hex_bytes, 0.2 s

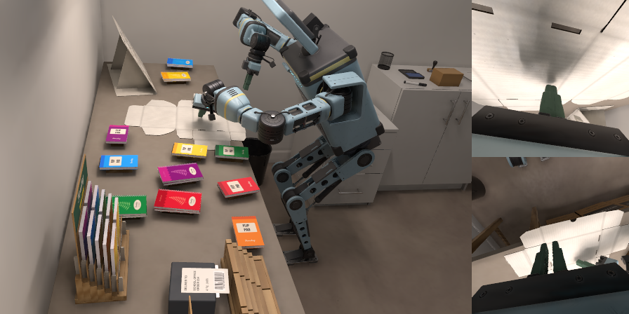R 125 755 1803, -19 97 -15, 14 -12 -98, 10. L -67 851 1675, -24 81 53, -97 -20 -14, 0. Base. Camera 882, 6 53 84, 99 -10 0

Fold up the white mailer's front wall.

8D09409A075E6FF81EFFF86D7D889C7F77FE809FFF800800800
